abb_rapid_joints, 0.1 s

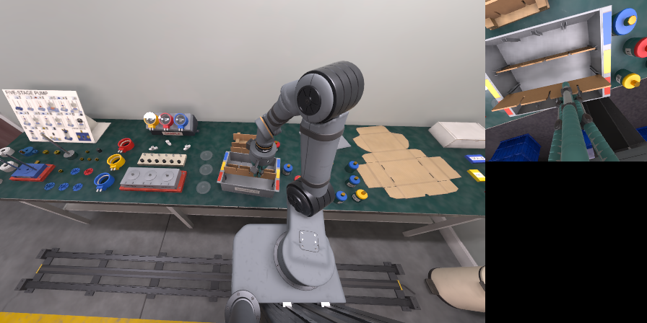R joints 11 -41 10 142 -4 31 -1, 409 98 110, 0 4 -100, 34 -94 -4, 7. Torso joints 740. Base. Head 0 54. Camera 13 169 764, 58 0 -81, 0 -100 0
MoveAbsJ [10.5,-41.3,10.2,141.8,-3.8,31.1,-0.6], vmax, fine, tool0;
g_MoveTo 7.4;
Set_torso [740.1];
Set_base [0.0,0.0,0.0];
Set_head [0.0,54.4];

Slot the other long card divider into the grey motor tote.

MoveAbsJ [14.2,-46.7,15.6,142.0,-0.9,24.3,1.7], vmax, fine, tool0;
g_MoveTo 0.3;
Set_head [-0.1,54.4];
